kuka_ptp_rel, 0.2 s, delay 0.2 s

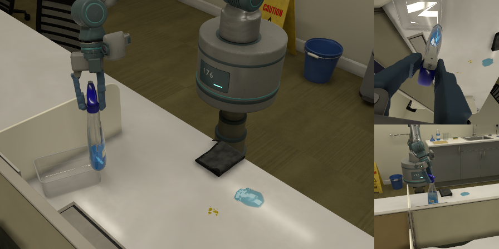R joints 0 46 74 21 51 -69, 740 70 306, 17 29 -94, -83 55 2, 33. Torso joints 267. Camera 1341 937 1022, -60 -54 -60, -69 72 5

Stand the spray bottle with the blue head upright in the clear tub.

PTP_REL {A1 1.45, A2 4.14, A3 -8.19, A4 -2.52, A5 2.38, A6 7.05}
GRIP(0.5)
